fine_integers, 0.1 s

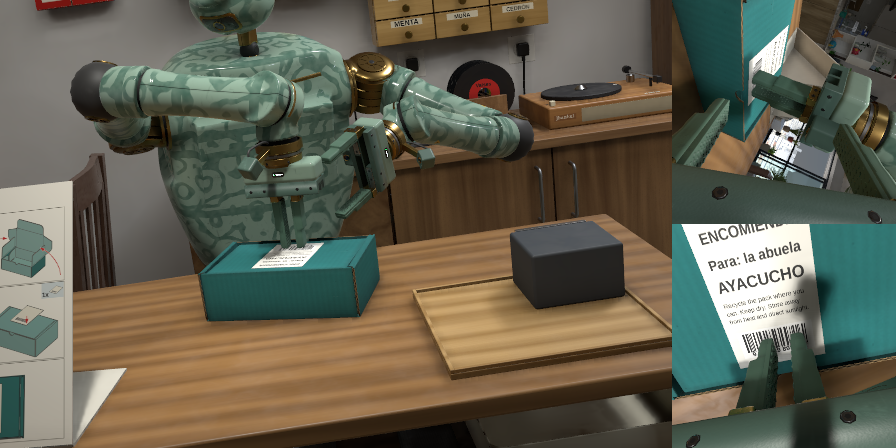R 585 -77 923, -1 0 -100, -53 -85 0, 13. L 541 16 980, 50 -82 -28, 22 -19 96, 90. Base. Camera 1817 -371 1300, -92 27 -28, 32 94 -13
58491,-7736,92332,-30164,8718,125,1324,54059,1551,98039,17721,5833,3229,9047,0,0,0

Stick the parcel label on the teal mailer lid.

59971,-8710,92976,-30152,8718,150,1324,54163,1503,97978,17725,5838,3222,9047,3,-5,-5
